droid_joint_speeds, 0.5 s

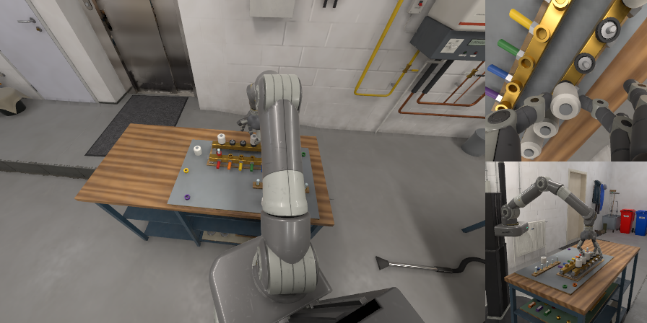R joints 20 50 1 75 -18 64 -38, 693 -223 135, 2 0 -100, 100 3 2, 36, tips 0 -32 175, 30 95 176, 0 27 177, -30 95 176. Torso joints 837. Base. Head -22 51. Camera 11 128 861, 58 -24 -77, -38 -92 0

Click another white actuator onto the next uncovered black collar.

[0.00, 0.02, 0.00, 0.02, 0.02, -0.06, 0.03, 0.87, 0.000, 0.000, 0.000, 0.000, 0.000, 0.000, 0.000, 0.000, 0.000, 0.000, 0.000, 0.000, 0.000, 0.000, 0.000, 0.000, 0.00, 0.00]
